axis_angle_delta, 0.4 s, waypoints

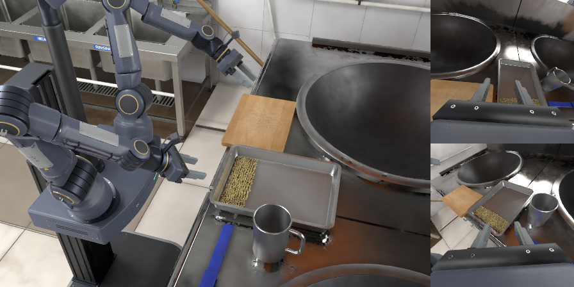R 379 -46 268, 56 58 -60, 67 -74 -8, 53. L 434 371 323, 81 -13 -57, -6 -99 14, 53. Camera 712 -892 1142, -24 72 -65, 95 30 -2

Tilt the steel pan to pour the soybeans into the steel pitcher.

right position: 1.7 1.9 -3.7; rotation: -0.15 0.74 -0.65 10.8; gripper: 4.5
left position: 5.8 0.6 -4.6; rotation: -0.36 0.92 -0.13 7.9; gripper: 4.6
